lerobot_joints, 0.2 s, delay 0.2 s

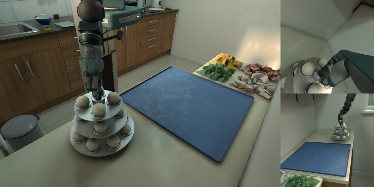R joints 58 40 108 -6 0, 377 -482 203, 0 0 -100, 53 -85 0, 21, tips 14 22 125, 16 73 125, 6 44 70. Torso joints 827. Base. Camera 701 -770 494, -40 70 -59, 85 52 3
{"j1.pos": 58.2, "j2.pos": 40.3, "j3.pos": 108.5, "j4.pos": -5.8, "j5.pos": 0.0, "grip.pos": 22, "thumb_x.pos": 13.5, "thumb_y.pos": 22.1, "thumb_z.pos": 124.9, "index_x.pos": 16.1, "index_y.pos": 72.7, "index_z.pos": 125.3, "middle_x.pos": 6.4, "middle_y.pos": 44.0, "middle_z.pos": 69.7, "t1.pos": 827.0, "forward.pos": 0.0, "left.pos": 0.0, "turn_left.pos": 0.0}

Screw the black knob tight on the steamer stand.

{"j1.pos": 58.2, "j2.pos": 40.3, "j3.pos": 108.5, "j4.pos": -5.7, "j5.pos": 0.0, "grip.pos": 7, "thumb_x.pos": -4.3, "thumb_y.pos": 32.5, "thumb_z.pos": 124.3, "index_x.pos": 33.1, "index_y.pos": 61.9, "index_z.pos": 124.5, "middle_x.pos": 6.4, "middle_y.pos": 43.9, "middle_z.pos": 69.8, "t1.pos": 827.0, "forward.pos": 0.0, "left.pos": 0.0, "turn_left.pos": 0.0}
